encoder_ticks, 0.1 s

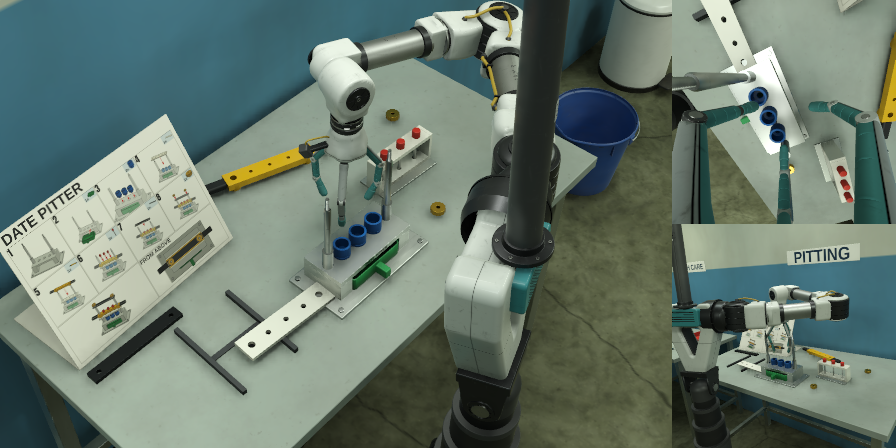R joints 92 72 -81 125 -88 96 -54, 384 -259 149, 2 -1 -100, 30 -96 1, 86, tips 0 -50 199, 42 25 199, -42 25 199. Torso joints 300. Base. Camera -115 945 1503, 27 -62 -74, -92 -39 0
3090,2862,1127,3471,1044,3136,1436,86,0,-50,199,42,25,199,-42,25,199,300,0,0,2048

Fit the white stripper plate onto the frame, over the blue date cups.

3107,2805,1142,3350,1051,3166,1258,90,0,-51,199,44,26,199,-44,25,199,300,0,0,2048
